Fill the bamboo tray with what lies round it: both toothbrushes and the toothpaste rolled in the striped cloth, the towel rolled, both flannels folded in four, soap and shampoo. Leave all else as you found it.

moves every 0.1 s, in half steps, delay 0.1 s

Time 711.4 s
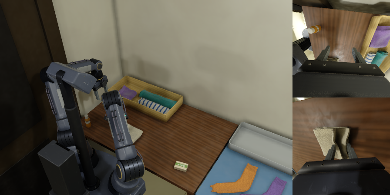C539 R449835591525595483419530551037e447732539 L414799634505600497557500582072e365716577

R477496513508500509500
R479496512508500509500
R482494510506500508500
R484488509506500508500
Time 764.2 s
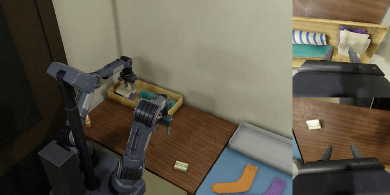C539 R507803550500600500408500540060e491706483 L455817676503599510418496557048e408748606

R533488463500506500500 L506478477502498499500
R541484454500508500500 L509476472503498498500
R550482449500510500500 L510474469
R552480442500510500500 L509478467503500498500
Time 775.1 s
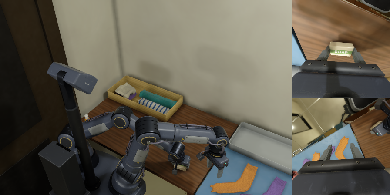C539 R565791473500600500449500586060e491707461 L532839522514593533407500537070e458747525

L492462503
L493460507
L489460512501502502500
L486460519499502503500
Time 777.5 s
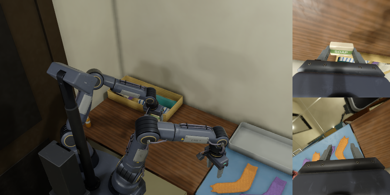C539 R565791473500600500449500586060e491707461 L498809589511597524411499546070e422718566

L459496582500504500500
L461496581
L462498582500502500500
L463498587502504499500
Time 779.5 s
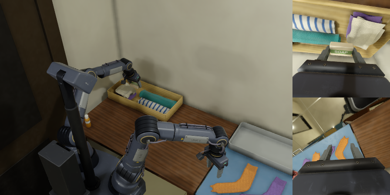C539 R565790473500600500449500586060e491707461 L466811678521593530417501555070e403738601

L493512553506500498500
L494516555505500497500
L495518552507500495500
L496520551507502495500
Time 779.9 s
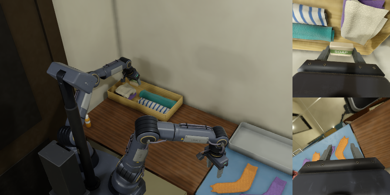C539 R565790473500600500449500586060e491707461 L465814689523591533417500556070e406747606

L498520546505502497500
L499518540505500497500
L498516536
L497514531504500499500
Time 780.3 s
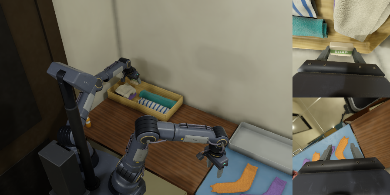C539 R565790473500600500449500586060e491707461 L464819699525590536417500556070e409758610

L499512520504500499500
L498506511
L498502504502500499500
hold
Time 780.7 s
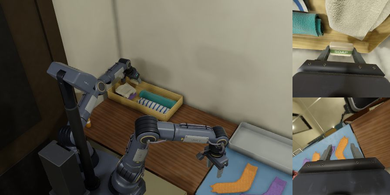C539 R565790473500600500449500586060e491707461 L464821703525589538417499556070e412766612

hold
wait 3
L498496497
hold
hold
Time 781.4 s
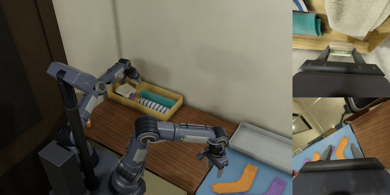C539 R565790473500600500449500586060e491707461 L464821703526589538417500556070e412766612

hold
L501506497
L501514497
L502524499497500499500
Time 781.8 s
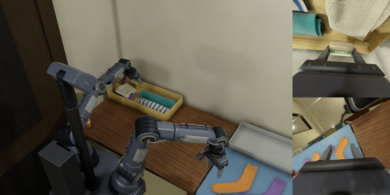C539 R565790473500600500449500586060e491707461 L465822703526589538417500556070e412766612

L502532499
L503536501
L502534499500502500500
L502528499
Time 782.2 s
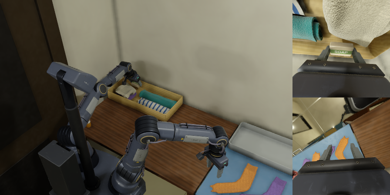C539 R565790473500600500449500586060e491707461 L465829703526589537418500557070e413771612

L502518499500500500500
L501508497
hold
L498498497
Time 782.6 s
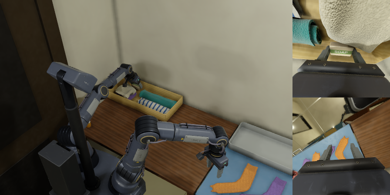C539 R565790473500600500449500586060e491707461 L466833703526589537418500557070e414775612

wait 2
L496500498
L496502498
L497506499498500501500
L499508498
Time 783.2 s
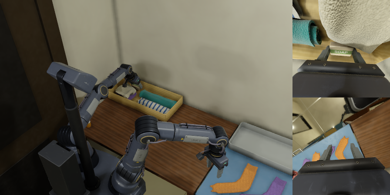C539 R565790473500600500449500586060e491707461 L466833703526589537418500557070e414775613

L499512496
L498508497
L496510498
L496510498
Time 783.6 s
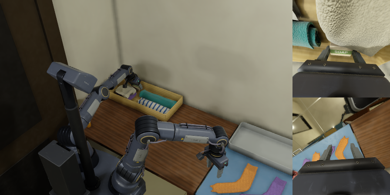C539 R565790473500600500449500586060e491707461 L466835703525590536418500557070e415778613

L496512498
L496510498
L498510497498500501500
L498508497
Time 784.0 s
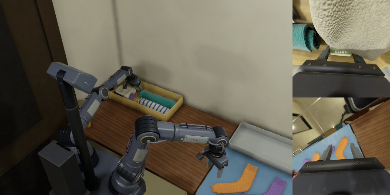C539 R565790473500600500449500586060e491707461 L466838703525590536418500557070e415779613

L499506498
L498498497
hold
hold
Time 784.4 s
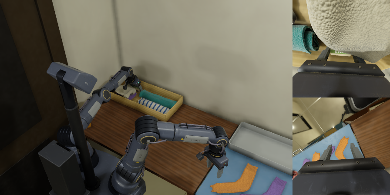C539 R565790473500600500449500586060e491707461 L466839703525590535418500557070e416782612

hold
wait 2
L497498499500500500510
hold
hold
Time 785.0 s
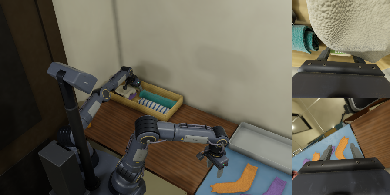C539 R565790473500600500449500586060e491707461 L465839704525590535418500557070e417782612

hold
hold
L498498497503500501500
L498492497
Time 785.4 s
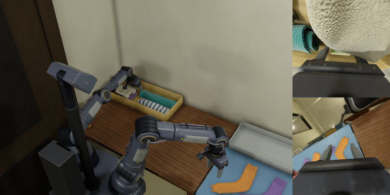C539 R565790473500600500449500586060e491707461 L466839704525590535418500557080e417783612

L498482497
L498474497502500499500
L498464497
L495458496502500499500
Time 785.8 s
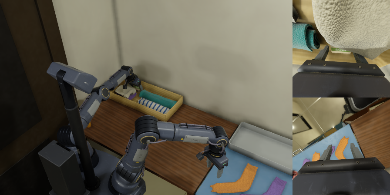C539 R565790473500600500449500586060e491707461 L466836703525590536418499557080e415777613

L498456497501500497500
L498456497
L497460495502500499460
L494466492500500500460
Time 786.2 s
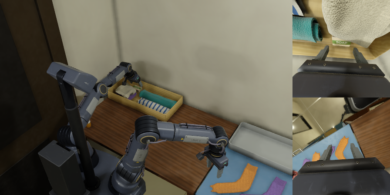C539 R565790473500600500449500586060e491707461 L465828703526589537418500557080e413771612

L492468488498500501460
L491470484495500503500
L489472481493500505460
L487474475492500506460
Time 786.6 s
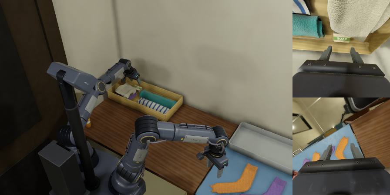C539 R565790473500600500449500586060e491707461 L464821701525590536418500557054e412765611

L486478473492500506500
L486482473492500506500
L485488474492500506500
L483494473490500507500
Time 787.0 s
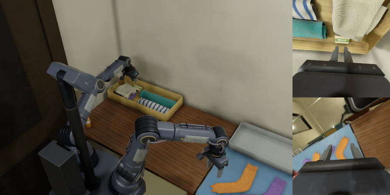C539 R565790473500600500449500586060e491707461 L462817697521593531418500557014e411760610

L483500473490500507500
L485508471490500507500
L482510471490500507500
L480514468488500508500
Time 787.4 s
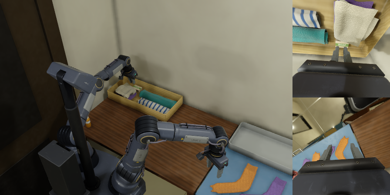C539 R565790473500600500449500586060e491707461 L459817691517595525418500557014e409757609

L480514468488500508500
L484516470488500508500
L483514473490500507500
L485512474492500506500
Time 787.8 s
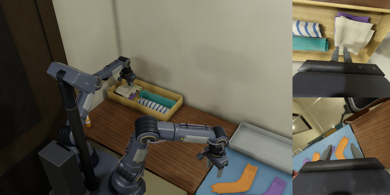C539 R565790473500600500449500586060e491707461 L456820685511598517418500557014e408755609

L486510480493500505500
L490508485493500505500
L492506488
hold
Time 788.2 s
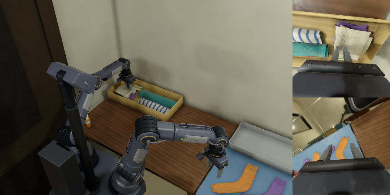C539 R565790473500600500449500586060e491707461 L453823681507599511418499557014e407754609

hold
hold
L499500498
L499502498
L499502498497500499500
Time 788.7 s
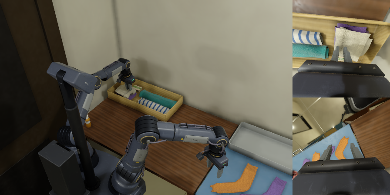C539 R565790473500600500449500586060e491707461 L453823680507599511418499557014e407753609

L497506499
L497508499498500501500
L497510499
L497508499498500501500
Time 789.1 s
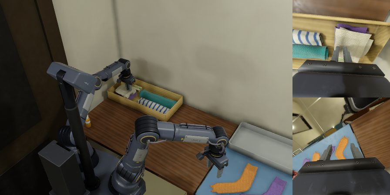C539 R565790473500600500449500586060e491707461 L453825680507599509418500557014e408755609

L496510498
L496512498
L496512498498500501500
L497510499
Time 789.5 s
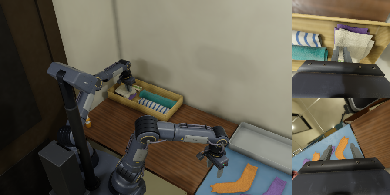C539 R565790473500600500449500586060e491707461 L453827680506599509418500557014e408756610

L497510499498500501500
L497510499
L497512499498500501500
L497512499
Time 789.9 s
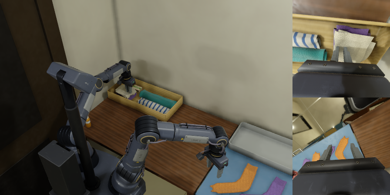C539 R565790473500600500449500586060e491707461 L453829680505600507418500557014e409758610

L496512498498500501500
L496510498
L497510499498500501500
L497510499
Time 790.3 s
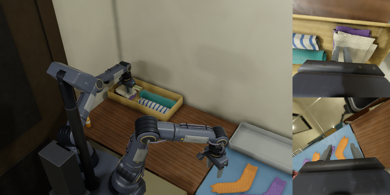C539 R565790473500600500449500586060e491707461 L452831680504600506418500557014e409760611

L497508499
L496506498
L499498498
hold
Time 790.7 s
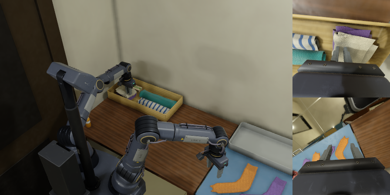C539 R565790473500600500449500586060e491707461 L452832681504600506418500557014e410761611

hold
hold
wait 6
L496494498
L496486498
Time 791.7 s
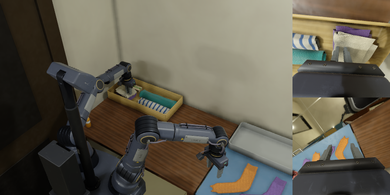C539 R565790473500600500449500586060e491707461 L452832681504600506418500557014e410761611

L496474498
L497466495501498497500
L495460496
L494458495502500499540
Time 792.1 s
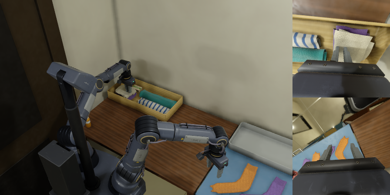C539 R565790473500600500449500586060e491707461 L452828680504600506418500557014e409759610

L493460493500502500540
L490462490500500500540
L487464485500500500540
L484464480500500500540
